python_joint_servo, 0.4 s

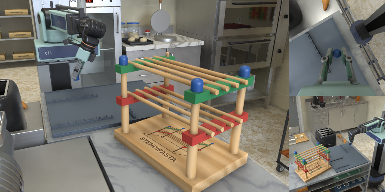R joints -12 89 24 24 -21 -106 127, 500 15 98, -21 -40 -89, -89 46 0, 25. Torso joints 701. Base. Camera 1680 -160 437, -86 37 -36, 40 92 0
arm.servo_j([-0.209, 1.550, 0.024, 0.024, -0.368, -1.844, 2.212])
arm.gripper.move(0.025)
torso.move(0.701)
base.move(0.000, 0.000, 0.000)

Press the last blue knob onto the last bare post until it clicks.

arm.servo_j([-0.272, 1.641, 0.067, 0.067, -0.387, -1.860, 2.030])
arm.gripper.move(0.000)
